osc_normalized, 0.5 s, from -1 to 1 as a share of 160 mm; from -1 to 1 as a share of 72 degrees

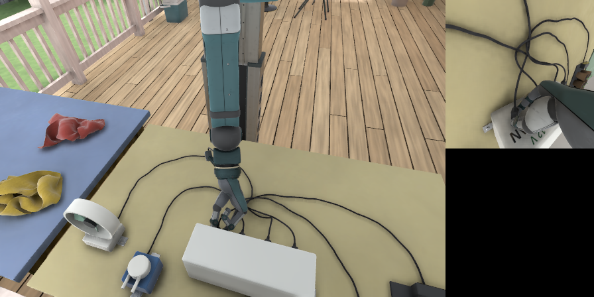R 665 146 56, 77 -38 -51, 2 82 -58, 0, tips 13 40 124, 17 64 126, 6 45 63. Camera 936 268 646, -66 -22 -72, -27 96 -5

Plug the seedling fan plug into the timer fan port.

[0.005, 0.004, 0.002, 0.000, 0.000, 0.001, 0.95, -0.015, -0.146, 0.050, -0.009, 0.171, 0.054, 0.000, 0.000, 0.000]
